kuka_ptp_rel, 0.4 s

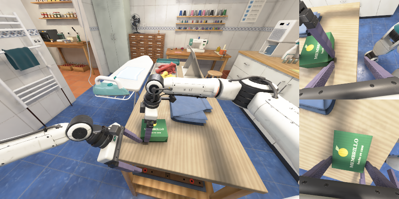R joints 87 33 -89 100 -92 83 -8, 466 -92 886, 4 12 -99, -97 26 -1, 118. L joints 74 37 -88 114 92 -54 -34, 361 -28 862, -10 -60 -79, -97 23 -5, 110. Torso joints 331. Base. Camera 154 -22 1314, 77 -21 -61, -26 -97 0

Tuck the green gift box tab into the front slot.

R: PTP_REL {A1 0.22, A2 -0.18, A3 -0.79, A4 1.52, A5 -2.61, A6 -0.61, A7 1.96}
R: GRIP(116.5)
L: PTP_REL {A1 -0.02, A2 0.00, A3 0.01, A4 -0.07, A5 0.06, A6 0.00, A7 -0.09}
L: GRIP(110.3)
